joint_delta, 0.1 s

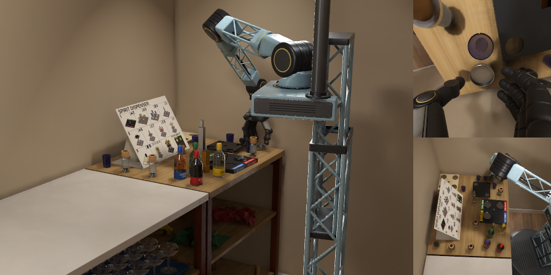R joints 34 75 -45 94 -109 -40 98, 326 -646 55, -6 -8 -100, 85 -53 -1, 75, tips 0 -50 176, 30 49 178, 0 48 178, -30 48 178. Torso joints 708. Base. Camera -310 2367 827, 28 -93 -24, -96 -29 1

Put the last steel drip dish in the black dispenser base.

R511514518492519522455502t500499500i500500500m500500500r500501500 B500500500
